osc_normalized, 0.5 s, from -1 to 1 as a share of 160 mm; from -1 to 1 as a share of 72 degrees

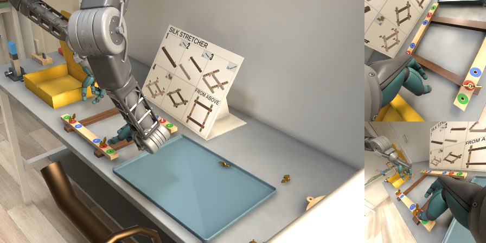R -33 -216 872, -53 64 -55, 78 63 -2, 30, tips 15 16 124, 15 78 126, 7 43 74, -10 40 66. L -8 79 862, -40 14 -90, -85 31 43, 10, tips 15 -29 124, 16 -64 125, 6 -43 74, -10 -40 66. Base. Camera -451 -1297 1599, 45 74 -51, 85 -52 0

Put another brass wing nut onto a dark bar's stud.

[0.614, -0.615, 0.021, -0.146, -0.118, -0.028, 0.37, 0.000, 0.000, 0.000, 0.000, 0.000, 0.000, 0.000, 0.000, 0.000, 0.000, 0.000, 0.000, 0.000, 0.000, 0.000, 0.000, 0.000, 0.000, 0.79, 0.000, 0.000, 0.000, 0.000, 0.000, 0.000, 0.000, 0.000, 0.000, 0.000, 0.000, 0.000, 0.000, 0.000, 0.000]
